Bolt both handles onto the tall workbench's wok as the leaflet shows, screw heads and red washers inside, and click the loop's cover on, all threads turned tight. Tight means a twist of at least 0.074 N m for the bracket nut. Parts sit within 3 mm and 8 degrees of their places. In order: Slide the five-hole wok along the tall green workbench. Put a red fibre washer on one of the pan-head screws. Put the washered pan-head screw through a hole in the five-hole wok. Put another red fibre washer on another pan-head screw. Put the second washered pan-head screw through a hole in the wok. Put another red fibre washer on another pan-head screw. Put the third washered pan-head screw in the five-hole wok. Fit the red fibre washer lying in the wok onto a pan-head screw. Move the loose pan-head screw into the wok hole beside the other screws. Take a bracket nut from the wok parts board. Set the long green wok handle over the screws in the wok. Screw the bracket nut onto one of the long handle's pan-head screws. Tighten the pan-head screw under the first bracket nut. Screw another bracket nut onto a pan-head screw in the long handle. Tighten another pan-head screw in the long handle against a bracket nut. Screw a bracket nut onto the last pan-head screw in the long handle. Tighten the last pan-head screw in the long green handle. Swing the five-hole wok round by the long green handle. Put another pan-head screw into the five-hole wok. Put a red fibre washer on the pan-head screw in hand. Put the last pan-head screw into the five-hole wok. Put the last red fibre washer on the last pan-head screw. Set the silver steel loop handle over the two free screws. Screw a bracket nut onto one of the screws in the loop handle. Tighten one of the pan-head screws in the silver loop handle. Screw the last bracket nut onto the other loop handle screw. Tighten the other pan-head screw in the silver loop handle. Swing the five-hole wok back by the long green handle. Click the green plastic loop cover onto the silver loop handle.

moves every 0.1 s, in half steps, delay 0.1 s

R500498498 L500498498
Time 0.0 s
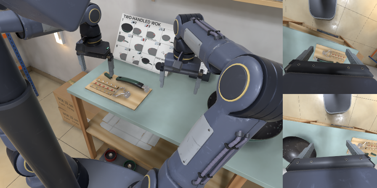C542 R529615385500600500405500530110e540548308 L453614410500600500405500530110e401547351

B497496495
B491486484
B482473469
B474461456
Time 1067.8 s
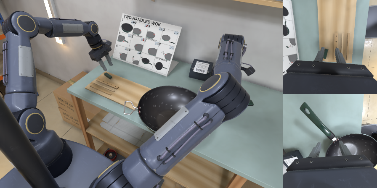C542 R581640407510599501447506415060e543577335 L450655479524597500438516423036e390571417

R554500496489444472500 L478542567502520536500
R552500495487446474500 L485554541500512522500
R546504496486452476500 L491556518500506512500
R538512497486462478500 L498544502
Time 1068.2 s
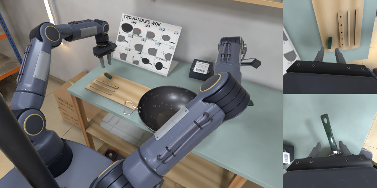C542 R592641407529596500485505401060e543577335 L445663492501600500428501431036e404585426

R524522496491476485500 L499524496
R511524496497488492500
R504516497 L500500498
hold
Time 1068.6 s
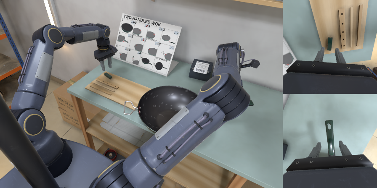C542 R596645407537593500501500400060e544578335 L445667492500600500428500431036e405587428

hold
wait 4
R497498496
hold
hold
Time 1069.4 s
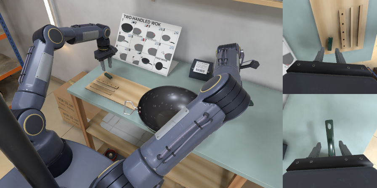C542 R596645407537593500501500400060e544578335 L445668492500600500427500431036e405588428

hold
R500508498
R500520498
R500530498
R498536498
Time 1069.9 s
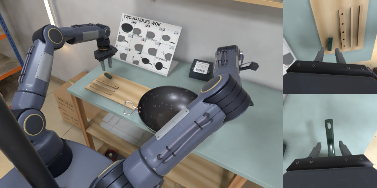C542 R596648407537593500501500400060e545579335 L445668492500600500427500431036e405588428

R498538498e513520506
R498538500
R500528498
R498520498
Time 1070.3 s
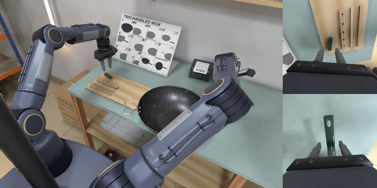C542 R596656407537593500501500400060e547582335 L445668492500600500427500431036e405588428

R498508498
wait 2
R500498498500500500460
R500498498500500500460
R500498498500500500460
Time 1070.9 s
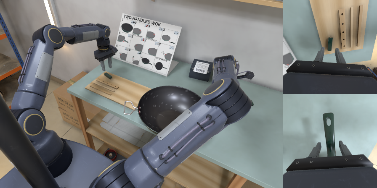C542 R596658407537593500501500400060e547583336 L445668492500600500427500431036e405588428

R498498498500500500460
R498498498500500500460
R498498498500498500471
hold
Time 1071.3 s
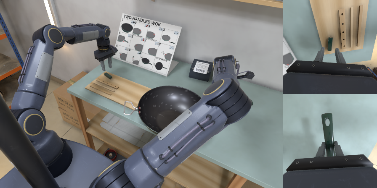C542 R597658407537593500501500400029e547583336 L445668492500600500427500431036e405588428

hold
R498498498500500500500
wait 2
R499498494500502500500
R498498486500504500500
R498498476500510500500
R498498466500514500500
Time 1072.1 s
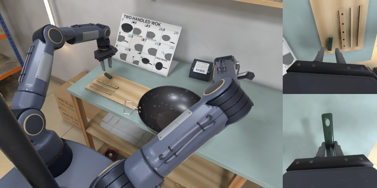C542 R596658405537593499499500400028e547582335 L445668492500600500428500431036e405588428

R496498456500518500500
R494498446500522500500
R491498439500526500500
R486498433500528500500
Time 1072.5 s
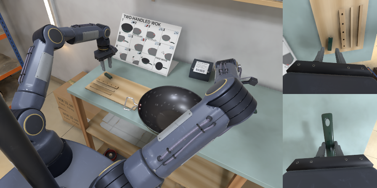C542 R596658396537593494485500401028e546579331 L445668492500600500427500431036e405588428

R481498428500532500500
R474498425500534500500
R469498420500536502500
R463498421500536502500
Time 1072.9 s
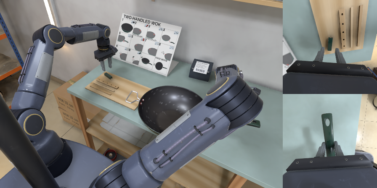C542 R592658381535593486461500408028e544572324 L445668492500600500427500431036e405588428

R456498423500538500500
R448498424498538500500e482474467
R445498429498538500500
R441498431498538502500
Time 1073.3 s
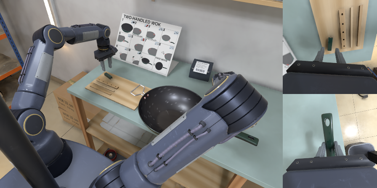C542 R583658366529593477437501422028e540566317 L445668492500600500428500431036e405588428

R436498436498540502500
R433498443498538502500
R432498447498538502500
R433498453500534502500
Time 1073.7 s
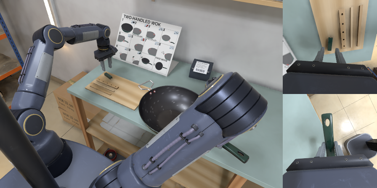C542 R570658353522593470418500443028e534560311 L445668492500600500428500431036e405588428

R434498461500532502500
R435498469500530500500
R441498476498528500500
R448498481498524502500
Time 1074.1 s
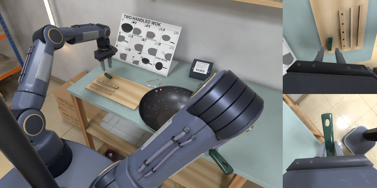C542 R557658346514593466407501463028e529556307 L445668492500600500427500431036e405588428

R454498484500520502500
R463498486500516502500
R474498490500512502500
R483498495
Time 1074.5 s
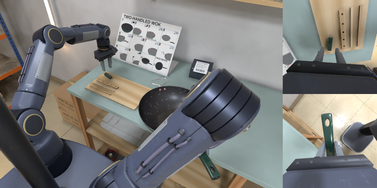C542 R549658343509593464403500476028e527554305 L445668492500600500428500431036e405588428

R491498497500504500500
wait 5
R500498500
hold
hold
R500498500500500500527
hold
hold
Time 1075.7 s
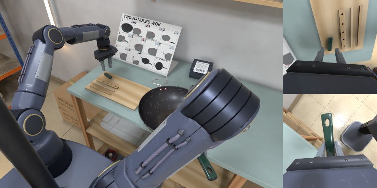C542 R548658343508593464402500478028e526554305 L445668492500600500427500431036e405588428

hold
hold
hold
hold
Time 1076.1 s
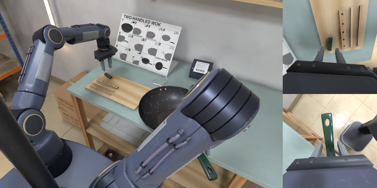C542 R548658343508593464402500478056e526554305 L445668492500600500428500431036e405588428

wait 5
R497500496
hold
hold
hold
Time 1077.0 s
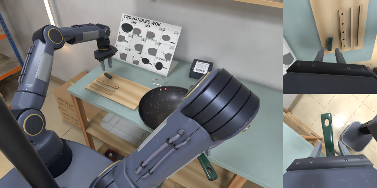C542 R547658343508593464402500478055e526554305 L445668492500600500427500431036e405588428

R500480500
R500460500
R498442498500502502500
R498438498500504502478
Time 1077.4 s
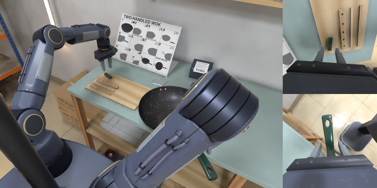C542 R548654343508593464402500478055e525553303 L445668492500600500427500431036e405588428

R494450501505514507500
R491468504508526513500
R489488504510540521500
R487500506509550525500
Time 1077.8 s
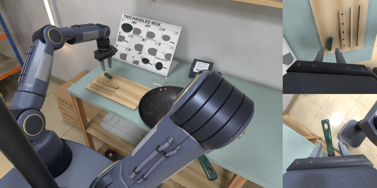C542 R546644343500594466401496488055e521551299 L445668492500600500428500431036e405588428

R485504509507554527500
R483504509503554530500
R485504509501554530500
R488504510501554528500
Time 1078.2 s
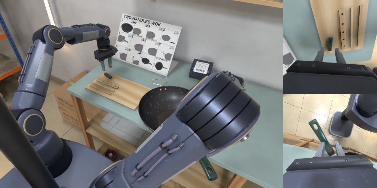C542 R544645345471593476406477524033e524553300 L445668492500600500427500431036e405588428

R492502514503554526500
R497502519503556526500
R502502520503556526500
R502500520501554528500e528518495
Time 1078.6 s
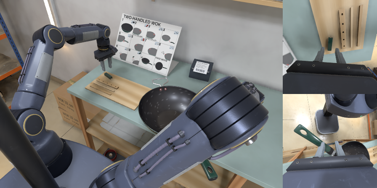C542 R542645348447585493428460557033e529555301 L445668492500600500427500431036e405588428

R502498520499552531500
R504498520498554533500
R510498521497552531500
R516498520497554531500
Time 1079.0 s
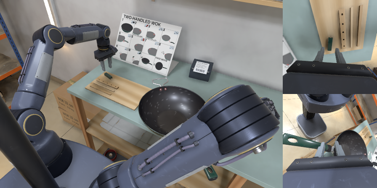C542 R543645353432572515464449578033e534559301 L445668492500600500428500431036e405588428

R520496519499554529500
R526494518499556529500
R528492519499554531500
R530494519500552533500
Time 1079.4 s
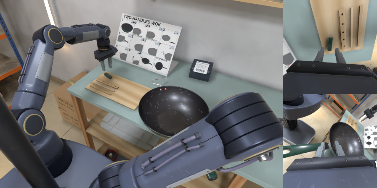C542 R547645357429557541507448585033e537562299 L445668492500600500427500431036e405588428

R532494519500550536500
R531494515501548538476
R537496512500550536500
R542500507498550533500
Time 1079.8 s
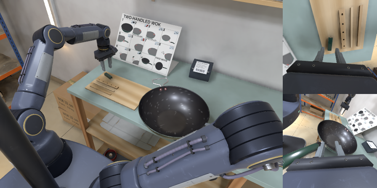C542 R554644361436540566549456575033e541565297 L445668492500600500428500431036e405588428

R547502502498552533500
R551504499500552533500
R552506497504552536500
R550506497509548537500
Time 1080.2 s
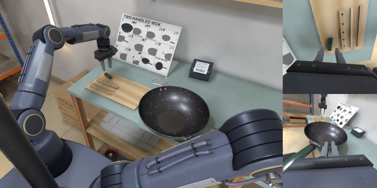C542 R563644362456528585581473551009e543567295 L445668492500600500427500431036e405588428

R546508496513542538500
R542510497517536540500
R524522496519522537500
R506534497520508533500
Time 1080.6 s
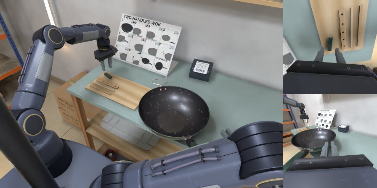C542 R573646362478512597597495523009e547572292 L445668492500600500427500431036e405588428

R491544497519500529500
R487546496517496525500
R485538497514494520500
R487528498511496514500
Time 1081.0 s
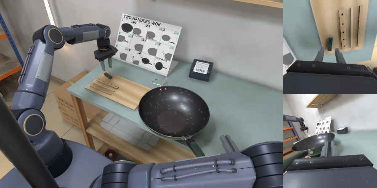C542 R574655362480495598597514521009e557586291 L445668492500600500427500431036e405588428

R492512499505498507500
R496502499
R498498498
hold
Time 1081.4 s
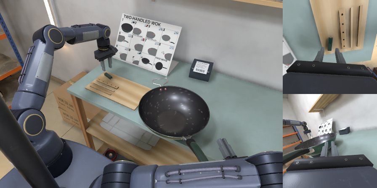C542 R572658361479488597595520523009e560592291 L445668492500600500427500431036e405588428

R498500498500500502500
R489506494501496508500
R479516487503492516500
R470522481506490521500
R466526480507490525500
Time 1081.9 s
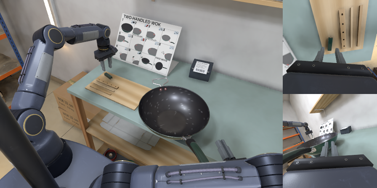C542 R570660360477486596593525526009e561594291 L445668492500600500427500431036e405588428

R460526483507490525500
R459524489504492522500
R459524495503494516500
R457522500502498514500
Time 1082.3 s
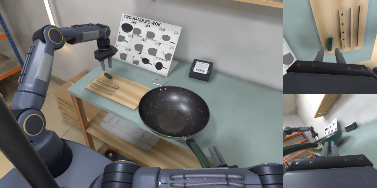C542 R563666357473479594586539533009e563602290 L445668492500600500427500431036e405588428

R458522502502498512500
R458520503504498509500
R460514505503500508500
R459510509505502505500
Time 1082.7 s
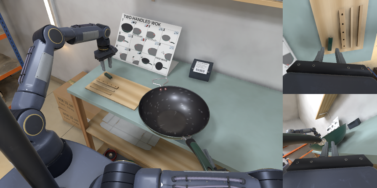C542 R555670357474474593582546535009e565608290 L445668492500600500427500431036e405588428

R459506511
R462504513504502499500
R466500512505504495500
R472500511506506491500
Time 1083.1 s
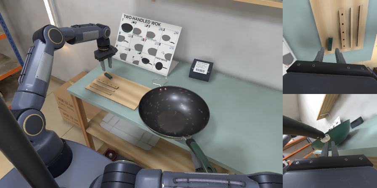C542 R547672360476471593581547535009e566612291 L445668492500600500427500431036e405588428

R481498509507508482500
R488496510508510476500
R492496512508510474500
R492496510506510475500
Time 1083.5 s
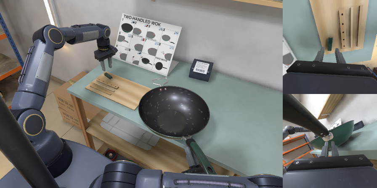C542 R543672362478469592588535533009e566615290 L445668492500600500427500431036e405588428

R493496507504508479500
R495496505503506485500
R496498503503502491500
hold
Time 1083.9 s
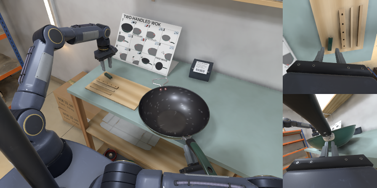C542 R542671364479469593594521528009e566615290 L445668492500600500427500431036e405588428

hold
R498498500501502494500
R498498500502506487500
R498498502505508481500
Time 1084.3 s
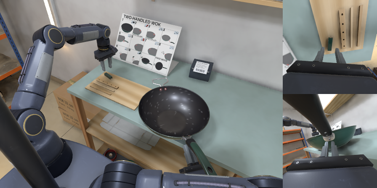C542 R542671364479469592594518528009e566615290 L445668492500600500427500431036e405588428

R498498502504508479500
R499496504506508479500
R499496504506508477500
R499498504506508477500
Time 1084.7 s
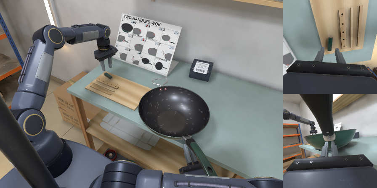C542 R542671365480468593597504523009e566615289 L445668492500600500427500431036e405588428

R498498502504510477500
R498498502504508479500
R501496504504508479500
R501496504503506483500
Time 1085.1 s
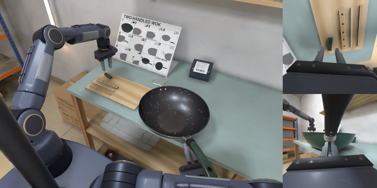C542 R542671366480468593598487516009e566616289 L445668492500600500427500431036e405588428

R498496502503506485500
R498498502503506485500
R498498502503506485500
R498498502502504487500
